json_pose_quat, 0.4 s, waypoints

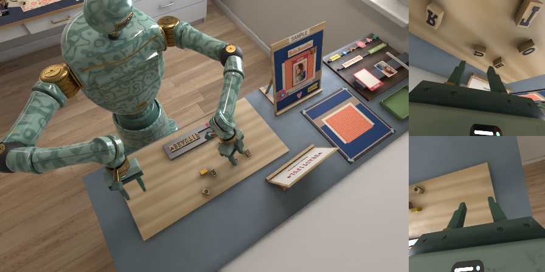R 588 -239 133, 44 -6 -90, -14 -99 0, 50. L 698 158 78, 42 16 -89, -35 94 0, 50. Base. Camera 870 -184 913, -35 31 -88, 62 79 3
{"right": {"position": [0.588, -0.239, 0.133], "rotation": [0.014, 0.971, -0.069, 0.228], "gripper": 0.050}, "left": {"position": [0.698, 0.158, 0.078], "rotation": [0.226, -0.171, 0.958, 0.042], "gripper": 0.050}, "base": [0.000, 0.000, 0.000]}

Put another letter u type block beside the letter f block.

{"left": {"position": [0.697, 0.158, 0.037], "rotation": [0.230, -0.148, 0.961, 0.034]}}
